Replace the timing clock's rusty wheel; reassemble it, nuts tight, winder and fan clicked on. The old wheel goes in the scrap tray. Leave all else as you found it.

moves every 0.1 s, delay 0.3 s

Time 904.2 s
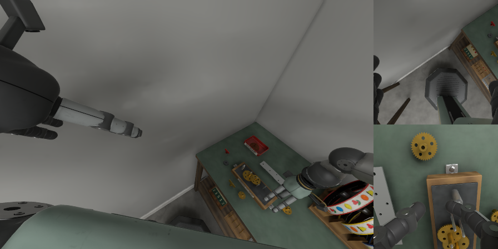C548 R614664285499600500414499449024t500478645i523603629m500520647r477601631e646557226 L460540284507591542599499485126t500576645i523426647m500426647r477426647e381494231

R508511489
R503506494
hold
hold
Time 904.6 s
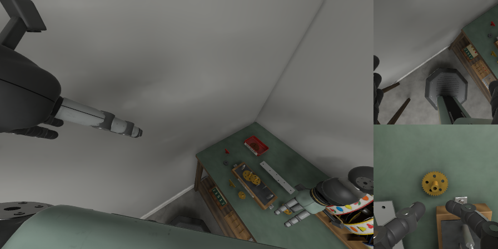C548 R622669277499600500414500449024t500478645i523603629m500520647r477601631e646558218 L460540284507591542599500485126t500576645i523426647m500426647r477426647e381493232

hold
hold
R499506499
R498513499
R498516499
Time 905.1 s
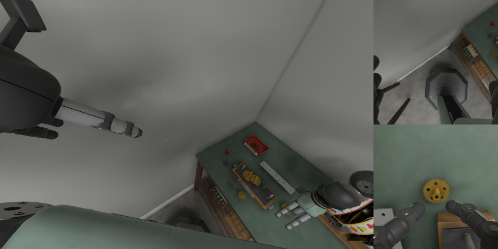C548 R623671276499600500414500449024t500478645i523603629m500520647r477601631e646558218 L460540284507591542599500485126t500576645i523426647m500426647r477426647e381493231

R499514499t500503500m500497500
R500512499t500506500m500493500
R500508499
R499503499t500506499m500493499
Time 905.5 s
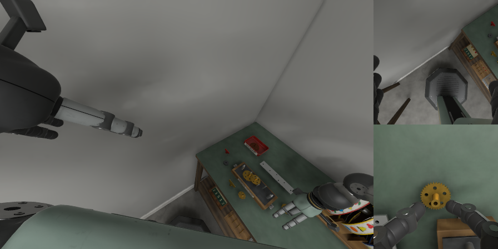C548 R623677276499600500414500449023t500478645i523603629m500519647r477601631e646559222 L460540284507591542599500485126t500576645i523426647m500426647r477426647e381493231

Rt500506499m500493499
Rt500506500m500494500
R499499500t500501500m500498499
R499498500t500503499i500497503m500493497r500500499
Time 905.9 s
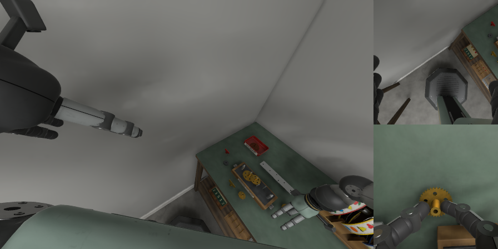C548 R623680276499600500414500449010t500485645i523603629m500512647r477601631e646559223 L460540284507591542599500485126t500576645i523426647m500426647r477426647e381493231

R499493500t500504497i500494505m500491495r500496503
R498485500t500507497i500494505m500490496r500494505
R494476502i500494505r500495504
R490470506t500506498i500494505r500497502
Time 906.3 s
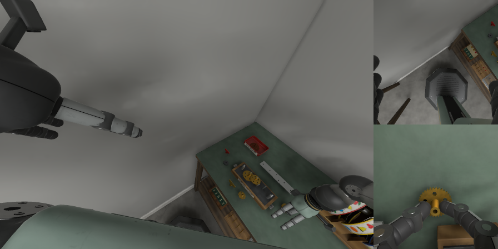C548 R623678276499600500414500449008t500485645i523601631m500511647r477598633e646559223 L460540284507591542599500485126t500576645i523426647m500426647r477426647e381493231

R482466513i500494505
R475465518i500494504
R470468523i500497502
R467473525
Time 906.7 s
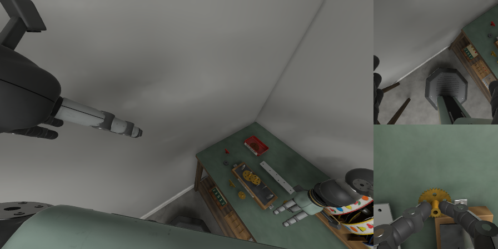C548 R620669278499600501414500449007t500486645i523595636m500511647r477591639e646558220 L460540284507591542599500485126t500576645i523426647m500426647r477426647e381493232

R466478526i500498501r500503498
R468485524
R470491523
R474497519500501501500i500497502
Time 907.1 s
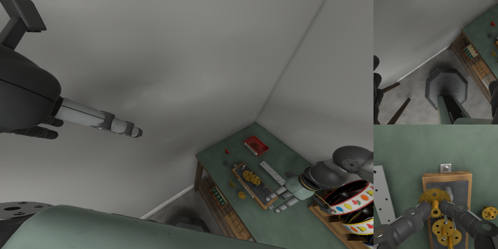C548 R607656288500600500414500449007t500486645i523591639m500511647r477588641e646556231 L460540284507591542599500486126t500576645i523426647m500426647r477426647e381493231

R479504515
R485509510
R492512505
R497512502
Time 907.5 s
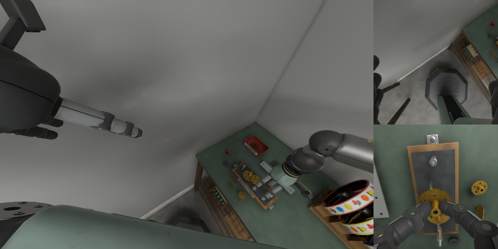C548 R594654298499600500414499449007t500486645i523587641m500511647r477590640e643555250 L460540284507591542599500486126t500576645i523426647m500426647r477426647e381494231

R499508499t500505499m500492497
Rt500503499i500502499m500494498r500503498
Ri500503498r500504497
Ri500504497r500505496
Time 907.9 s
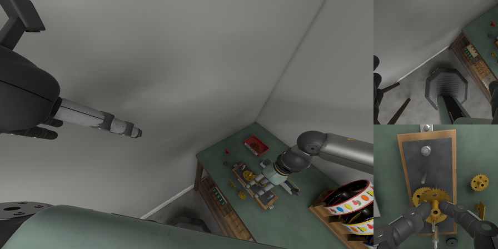C548 R592659299499600500414499449007t500486645i523586642m500511647r477590640e641557254 L460540284507591542599500485126t500576645i523426647m500426647r477426647e381494231

Ri500504497
R499501499
R499504499i500501499r500504497
R499504498
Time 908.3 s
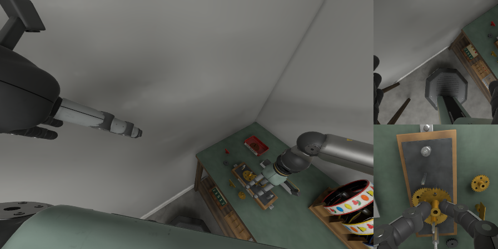C548 R592659299499600500414499449007t500486645i523589640m500511647r477591638e641557254 L460540284507591542599499485126t500576645i523426647m500426647r477426647e381494231

R499503498
R499503499
R499503499
hold
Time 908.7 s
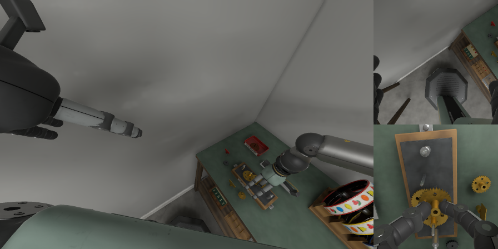C548 R592661299499600500414499450007t500486645i523590638m500511647r477593638e641557254 L460540284507591542599499485126t500576645i523426647m500426647r477426647e381494231

hold
R500500499
R500506499
R500512499
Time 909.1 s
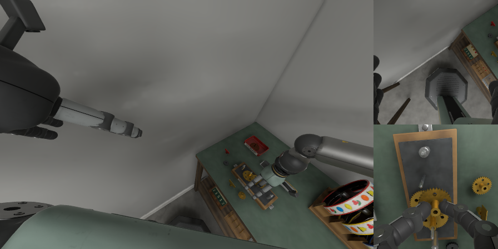C548 R592662299499600500414499449007t500486645i523590638m500511647r477593637e641558255 L460540284507591542599499485126t500576645i523426647m500426647r477426647e381494231

R500515499
R500516499t500503499m500495498
R499514499t500501500m500498500r500501499
R499509500t500499500m500501500r500501500
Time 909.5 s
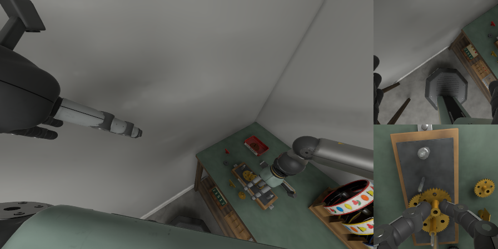C548 R592665299499600500414499449007t500486645i523590638m500511647r477593637e641559255 L460540284507591542599499485126t500576645i523426647m500426647r477426647e381494231

R499504499
Rt500499500m500501500r500501499
R500499499t500499500m500501500
Rt500496500m500503500r500498501
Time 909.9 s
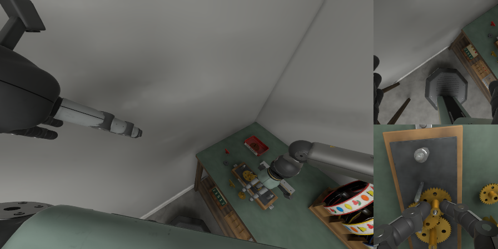C548 R592671299499600500414499449010t500485645i523590638m500512647r477592638e640562257 L460540284507591542599500485126t500576645i523426647m500426647r477426647e381494231

Rt500493500i500504497m500507500r500503498
Rt500494500i500508494m500507500r500507495
Rt500497500i500509493r500509493
R499494499i500508494r500506495
R498484498m500501499r500504496
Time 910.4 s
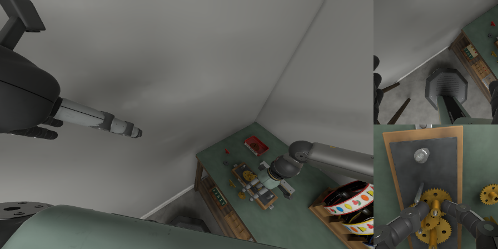C548 R592671299499600500414499449015t500482645i523591638m500515647r477592637e640562256 L460540284507591542599499485126t500576645i523426647m500426647r477426647e381494231

R493479496i500504497
R486482493e498492505
R478489490r500504496
R469497486r500504496
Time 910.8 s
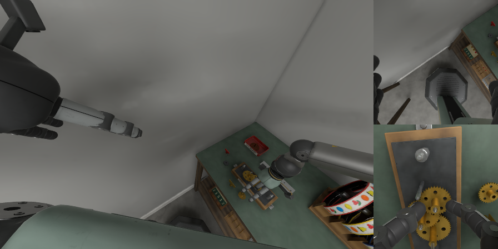C548 R591667299499600500414499450023t500479645i523601630m500520647r477600631e641560255 L460540284507591542599499485126t500576645i523426647m500426647r477426647e381494231

R466505484r500504496
R468510485
R476513488
R484513492500499500500
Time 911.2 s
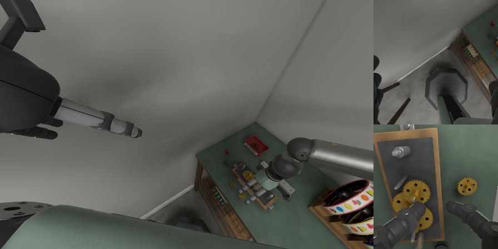C548 R581664294499600500414499449024t500479645i523603629m500520646r477599633e638560262 L460540284507591542599500485126t500576645i523426647m500426647r477426647e381494231

R491510495r500504496
R497505497500500500500
hold
hold
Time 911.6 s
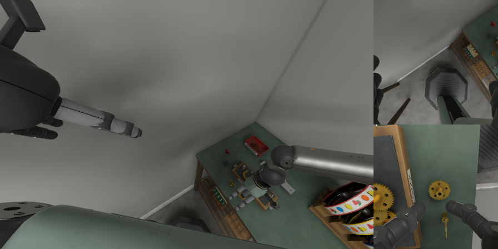C548 R572669290499600500414499449024t500479645i523603629m500520646r477598633e635565268 L460540284507591542599499485126t500576645i523426647m500426647r477426647e381494231

Rr500506494
R500503500
R499510500r500504496
R499515499r500504496
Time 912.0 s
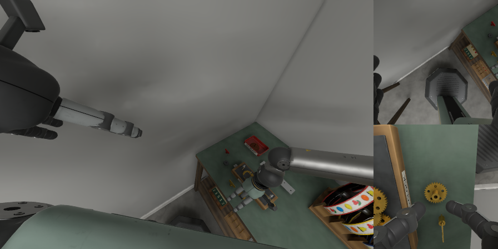C548 R572670290499600500414499449024t500479645i523603629m500520646r477598633e634565268 L460540284507591542599499485126t500576645i523426647m500426647r477426647e381494231

R499515499
R500513500t500505499m500497500r500504496
R500510499t500506499m500496500e498502503
R500506499m500496500
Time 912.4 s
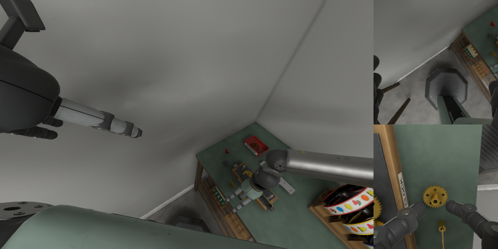C548 R571676290499600500414499449024t500479645i523603629m500520646r477598633e633568269 L460540284507591542599499485126t500576645i523426647m500426647r477426647e381494231

R499502499t500505500m500496500
Rt500504500m500496500
Rt500504500m500496500
Rt500504500m500496500
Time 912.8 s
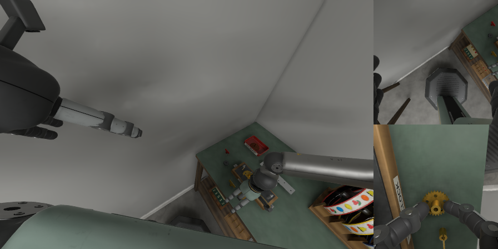C548 R572679290499600500414499449014t500484645i523603629m500516646r477598633e633569270 L460540284507591542599499485126t500576645i523426647m500426647r477426647e381494231

Rt500499500m500499500
Rt500502499i500498502m500495498r500503497
Rt500504498i500494505m500492496r500500499
Rt500505498r500497502
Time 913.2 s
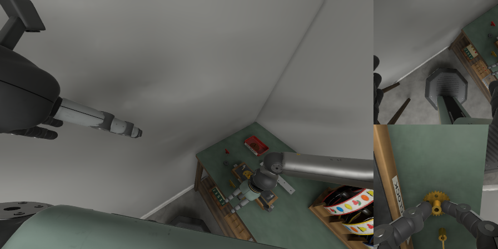C548 R571679290499600500414499449010t500486645i523603629m500514647r477598633e633569270 L460540284507591542599499485126t500576645i523426647m500426647r477426647e381494231

Rt500506498i500494505m500493498r500497502
R501495499i500494505r500498502
R502488500i500494505
R507480501i500494504r500501499
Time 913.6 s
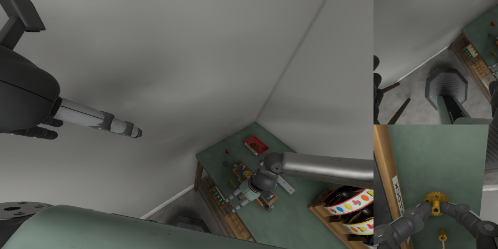C548 R571679290499600500414499449008t500486645i523597634m500512646r477592638e633569270 L460540284507591542599499485126t500576645i523426647m500426647r477426647e381494231

R515474503i500497502
R525470505m500492497r500499501
R533468507i500497502r500497502
R536469508
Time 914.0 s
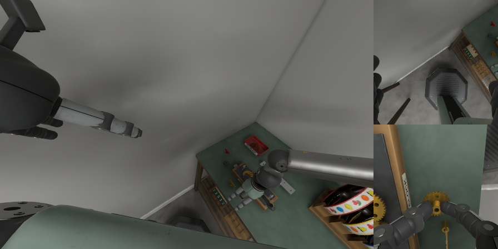C548 R575671291499600500414499449007t500487644i523590639m500513647r477591638e636565266 L460540284507591542599499485126t500576645i523426647m500426647r477426647e381494231

R534474507r500499501
R529479506r500499500
R524485505
R518491504
